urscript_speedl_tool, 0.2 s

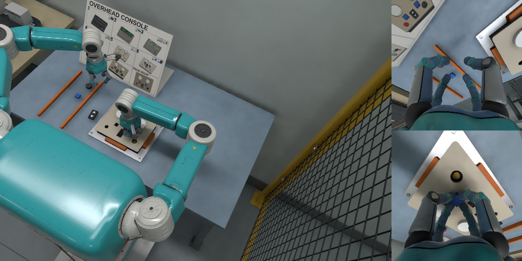R -135 1113 618, 0 100 1, -89 0 46, 16, tips 0 -14 122, 14 0 123, 0 15 122, -15 0 122. L -289 1058 833, -2 100 0, 92 1 -40, 40, tips 0 27 123, 26 0 123, 0 -27 123, -26 0 123. Base. Camera 1166, 10 86 49, 99 -12 0

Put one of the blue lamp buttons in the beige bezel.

speedl(in_tool([0.002, -0.002, 0.020, 0.00, 0.00, 0.00]), a=5) # right
rq_move(253) # right
set_thumb([0.000, 0.000, 0.000]) # right
set_index([0.000, 0.000, 0.000]) # right
set_middle([0.000, 0.000, 0.000]) # right
set_ring([0.000, 0.000, 0.000]) # right
speedl(in_tool([0.000, 0.000, 0.000, 0.00, 0.00, 0.00]), a=5) # left
rq_move(174) # left
set_thumb([0.000, 0.000, 0.000]) # left
set_index([0.000, 0.000, 0.000]) # left
set_middle([0.000, 0.000, 0.000]) # left
set_ring([0.000, 0.000, 0.000]) # left
set_base([0.000, 0.000, 0.00])
